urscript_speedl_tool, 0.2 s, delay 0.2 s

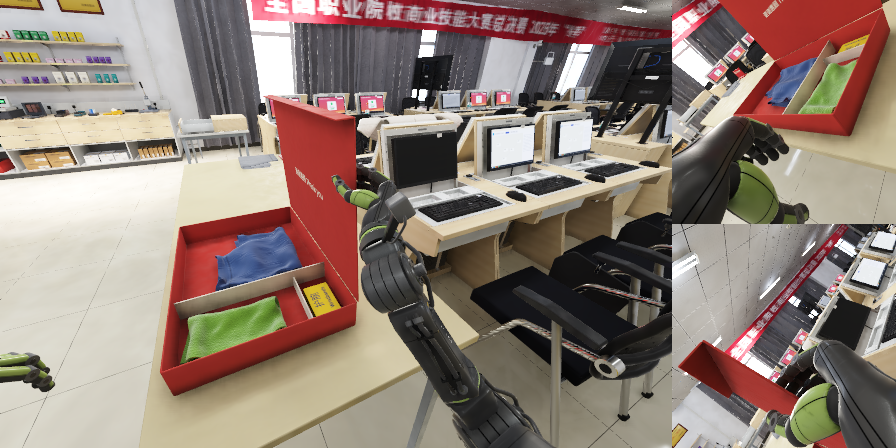R 19 162 457, -67 -21 71, 74 -15 66, 23, tips 15 28 124, 21 66 125, 4 67 125, -13 67 121, -27 69 109. L -437 398 176, 6 97 25, -27 26 -93, 59, tips 15 -10 125, 21 -84 126, 4 -84 125, -12 -85 121, -27 -87 109. Base. Head -9 30. Camera 550, 0 50 87, 100 0 0

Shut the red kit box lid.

speedl(in_tool([-0.004, -0.024, 0.010, 0.03, -0.04, -0.09]), a=5) # right
rq_move(192) # right
set_thumb([0.000, 0.000, 0.000]) # right
set_index([0.000, 0.000, 0.000]) # right
set_middle([0.000, 0.000, 0.000]) # right
set_ring([0.000, 0.000, 0.000]) # right
set_little([0.000, 0.000, 0.000]) # right
speedl(in_tool([0.000, 0.000, 0.000, 0.00, 0.00, 0.00]), a=5) # left
rq_move(95) # left
set_thumb([0.000, 0.000, 0.000]) # left
set_index([0.000, 0.000, 0.000]) # left
set_middle([0.000, 0.000, 0.000]) # left
set_ring([0.000, 0.000, 0.000]) # left
set_little([0.000, 0.000, 0.000]) # left
set_base([0.000, 0.000, 0.00])
set_head([0.00, 0.00])
